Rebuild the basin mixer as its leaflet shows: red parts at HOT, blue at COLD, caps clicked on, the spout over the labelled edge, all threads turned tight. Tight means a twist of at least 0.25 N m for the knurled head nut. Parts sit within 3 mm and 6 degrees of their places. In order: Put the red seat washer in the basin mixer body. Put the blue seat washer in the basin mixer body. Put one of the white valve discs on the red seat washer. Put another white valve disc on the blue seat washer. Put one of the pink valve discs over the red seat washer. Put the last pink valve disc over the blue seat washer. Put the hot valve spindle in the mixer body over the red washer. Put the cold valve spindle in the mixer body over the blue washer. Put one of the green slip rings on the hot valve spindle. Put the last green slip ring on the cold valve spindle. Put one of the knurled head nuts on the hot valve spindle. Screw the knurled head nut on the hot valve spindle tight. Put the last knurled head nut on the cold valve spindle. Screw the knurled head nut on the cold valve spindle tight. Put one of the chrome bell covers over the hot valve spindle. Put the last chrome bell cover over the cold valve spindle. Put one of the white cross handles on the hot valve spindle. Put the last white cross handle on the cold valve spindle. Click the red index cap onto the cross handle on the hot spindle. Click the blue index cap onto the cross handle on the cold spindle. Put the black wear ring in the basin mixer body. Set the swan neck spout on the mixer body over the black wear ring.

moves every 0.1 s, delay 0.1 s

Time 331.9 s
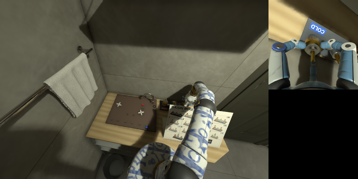C545 R632691385498600499403498523043t500470633i526515633m475514632e594605318

R500472500
R499465499
R493462499
R484465498
R469472496500499500500
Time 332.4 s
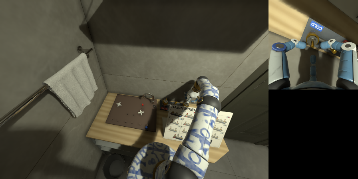C545 R630675385499600500403499523043t500470633i526515633m475514632e592592315

R455479494
R448482492500499500500
R447483492
R447483492499499500500
R448483493499498500500
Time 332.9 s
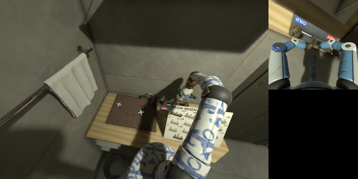C545 R609665382499600501402499522043t500470633i526515633m475514632e584573310

R448483493
R449484493
R460490494
R473497496500499500500
R486503498
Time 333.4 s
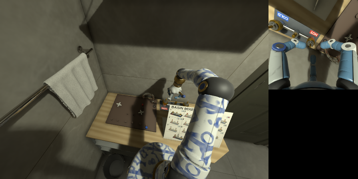C545 R581657379500600501402500520043t500470633i526515633m475514632e571559306

R494505500
hold
hold
hold
hold
hold
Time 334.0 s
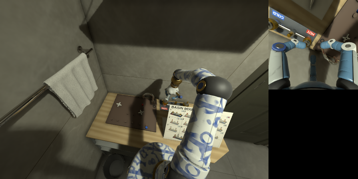C545 R579658378500600501402500520043t500470633i526515633m475514632e570559306

Rt500498502i502501502m498502503
Rt500487509i511507509m488507510
Rt500474514i527516515m472516515
Rt500456512i536521512m464521512
Rt500464505i532519504m468519504
Rt500477499i520512499m480511499
Rt500490498i509505498
